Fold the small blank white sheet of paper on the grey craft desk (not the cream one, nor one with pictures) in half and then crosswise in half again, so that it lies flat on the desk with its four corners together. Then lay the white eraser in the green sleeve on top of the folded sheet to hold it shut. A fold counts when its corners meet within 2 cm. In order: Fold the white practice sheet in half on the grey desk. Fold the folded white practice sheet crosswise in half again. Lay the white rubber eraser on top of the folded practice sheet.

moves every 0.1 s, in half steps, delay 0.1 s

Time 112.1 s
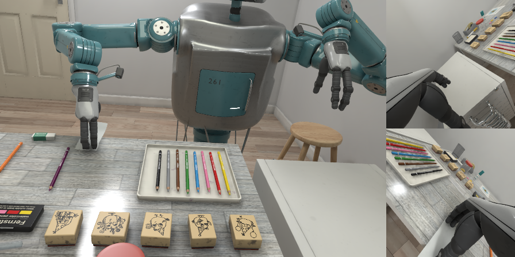C525 R442592414499600506520506402064t509487622i521566625m504567625e400541498 L590554428500600500494500600096t515512623i521394624m504394625e648546465

R499510505485500498500
R497510507484500496500
R497510507484500496500
R499510505485500498500
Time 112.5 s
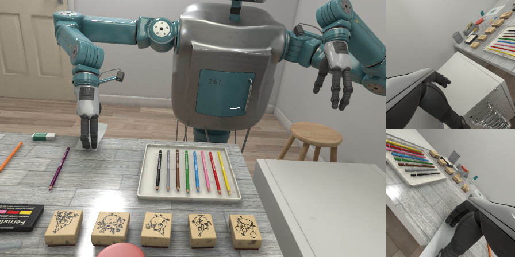C525 R442592415501600493520493402064t508487622i521566625m504566625e399534503 L590554428500600500494500600096t515512623i521394624m504394625e648546465

R499510505486498497500
R500510504
Rm500501501
hold
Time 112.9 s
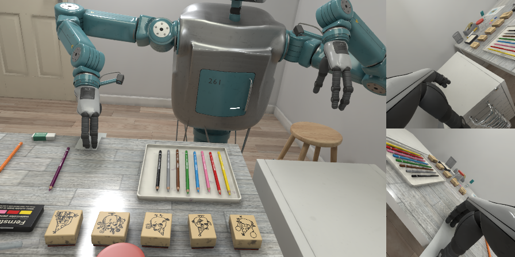C525 R442593415502599487520487403064t508487622i521566626m504566625e399530506 L590554428500600500494500600096t515512623i521394624m504394625e648546465

hold
R500510500
R500512500499500498500
R498514501495500499500
R499516503489500497500
R499516503486500497500
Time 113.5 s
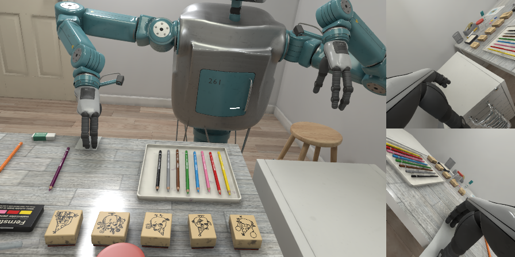C525 R442593415503598483520482404064t508486622i521565625m504566625e399529507 L590554428500600500494500600096t515512623i521394624m504394625e648546465

R499516503488500496500
R499514503493500497500
hold
hold
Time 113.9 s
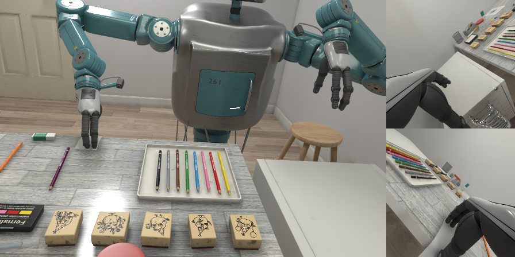C525 R442593416505597476520476405065t509486621i521566625m504566625e399527508 L590554428500600500494500600096t515512623i521394624m504394625e648546465

R500514500496500498500
R498516501491500496500
R499516503486500497500
R499516503486500497500
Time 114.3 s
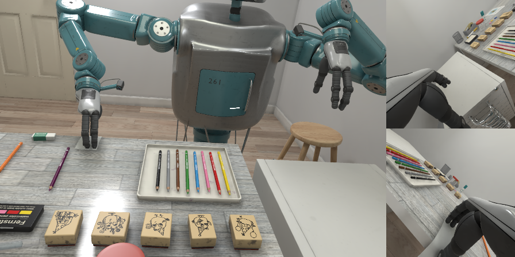C525 R442594416506595470519469407065t509485621i521566625m504566625e399527510 L590554428500600500494500600096t515512623i521394624m504394625e648546465

R499516503488500496500
R499514503491500496500
R500514500
hold
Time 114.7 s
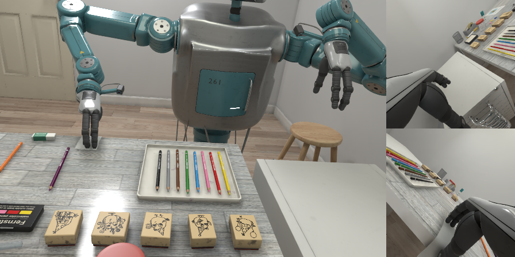C525 R442594416508592462519462410066t509485621i521566626m504567625e399528512 L590554428500600500494500600096t515512623i521394624m504394625e648546465

hold
hold
Rt499492497
Rt498487494
hold
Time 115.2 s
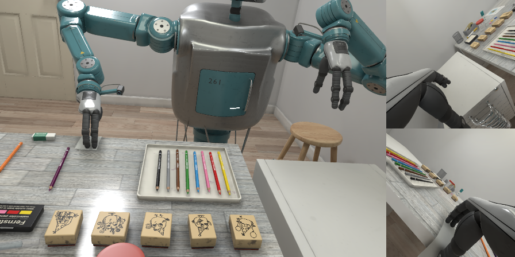C525 R442594416508592462519462410071t508480619i521566626m504567625e399528512 L590554428500600500494500600096t515512623i521394624m504394625e648546465

hold
hold
hold
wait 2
R499510498510500501500
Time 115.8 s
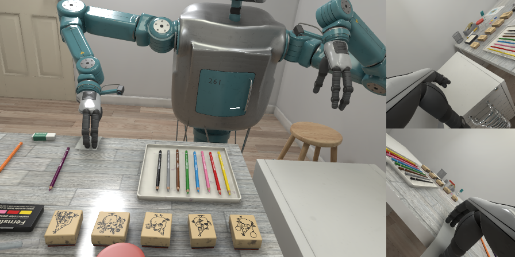C525 R442594416508592462519461410077t507475616i521566626m504567625e399529512 L590554428500600500494500600096t515512623i521394624m504394625e648546465

R500508496517500501500
R500506493525500503500
R499504491532502507500
R499502491537502508500
